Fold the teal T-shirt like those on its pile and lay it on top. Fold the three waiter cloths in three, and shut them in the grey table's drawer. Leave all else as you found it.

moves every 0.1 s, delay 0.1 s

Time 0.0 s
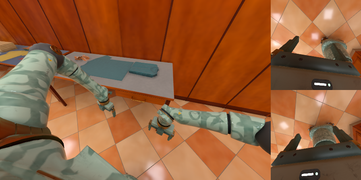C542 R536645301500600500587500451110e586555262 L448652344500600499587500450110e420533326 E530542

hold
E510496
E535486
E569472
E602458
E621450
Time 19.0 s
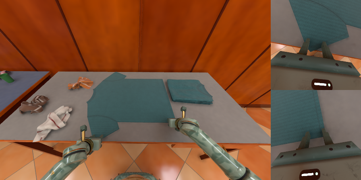C545 R564651320501582557600499499041e602605227 L442651293501582558600499499041e400603202 E500545

hold
R499502500500500501496 L500503501499500501496
R498502500500500501490 L500502501499500501490
R498502500 L499502502
R497502501499500500496 L499502502500500500497
R496502501 L499502502
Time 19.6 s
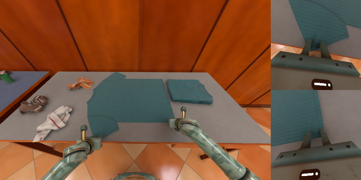C545 R563651320501582558600500499027e602605227 L442651293501582558600500499028e401604202 E500545

R496502500500500500495 L499502503500500500494
R497502500
R497502500499500500496 L499502503499500501496
R496502500 L499502503
R497502500499500501495 L499502503500499500495
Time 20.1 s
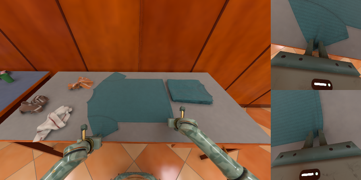C545 R562651320501582558600499499019e600606228 L442651294501582557600500498019e401604203 E500545

R497502500 L499502503
R497502500500500500496 L499502503500500500496
R496502500
R496502500499500501497 L499502503500500501497
R497502500499499501500 L499502503
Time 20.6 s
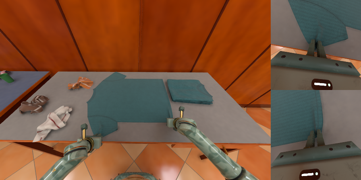C545 R561651320501582558600500498004e599607228 L442651295501582558600500499004e401604203 E500545

R497502500500499500495 L499502503500500500495
R497502500500500500500 L499502503
R496502500 L499502503
hold
hold
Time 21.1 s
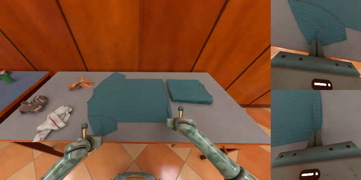C545 R560651320501582558600500499002e599607228 L442651295501582558600499499002e401605204 E500545

hold
R499500500498500501500 L499497502499500501500
R499498500 L499492503
R499495501497500500500 L500487504498500500500
R500492501497500500500 L500484503
R500491501496500500500 L500482503498500500500
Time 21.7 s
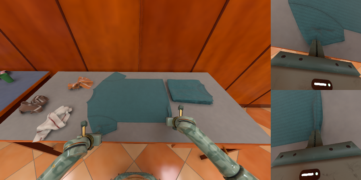C545 R560649320500584554600500499002e599607229 L442645297501583556600500499002e402606206 E500545

R500492500496500500500 L500481505498500500500
R500492501496500500500 L500480506497500500500
R500491502495500500500 L500479507496500500500
R500492502495500500500 L500477509496500500500e509508521
R500493502495500500500 L501476511496500500500e511508525
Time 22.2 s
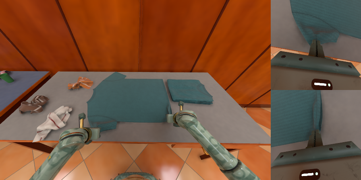C545 R560645321500588547600500499002e597607234 L442634300501586551600500498002e405609213 E500545

R500493502494500500500 L501476513495499500500e515509529
R500493503494500500500 L501477514495499500500e519510532
R500493503494500500500 L501478515494500500500e521509534
R500494503494500500500 L500479516494500500500e522507536
R500494503494500500500 L500480516494500500500
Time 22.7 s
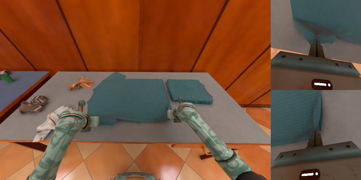C545 R560642322500592539600500499002e595607240 L443624307501590543600500499002e415613230 E500545

R500494504494500500500 L501482516495500500500
R500494504494500500500 L501483517495500500500e509496537
R500494503494501500500 L501484518495500500500e492488538
R500494503494500500500 L500486518495500500500e477482538
R500495503495500500500 L500487517496500500500e471477535
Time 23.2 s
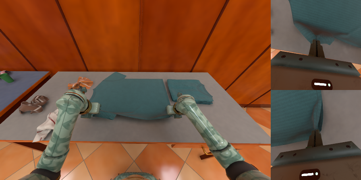C545 R560639324500596528600500499002e592606247 L443615316500594534600500499002e416610249 E500545

R500496503495500500500 L500489515496500500500e471475531
R500496503496500500500 L500490514496500500500e476475526
R500497503496500500500 L500492513496501499500e484480521
R500498502497500500500 L500494511497501499500e490485516
R500499501 L500496506
